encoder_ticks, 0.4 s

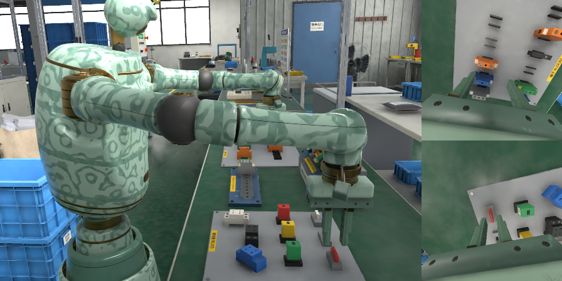R joints 99 42 -95 49 -118 101 67, 632 -419 57, -1 0 -100, -100 1 1, 21. L joints 90 52 -78 78 119 -111 -29, 579 370 70, 0 0 -100, -100 1 0, 70. Torso joints 244. Base. Camera 445 -1066 427, -7 96 -26, 100 7 -3
3170,2524,972,2609,702,3193,2809,21,3077,2636,1155,2936,3398,787,1716,70,244,0,0,2048

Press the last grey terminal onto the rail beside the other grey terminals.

3170,2524,972,2609,702,3193,2808,21,3067,2624,1187,2785,3374,789,1574,70,244,0,0,2048
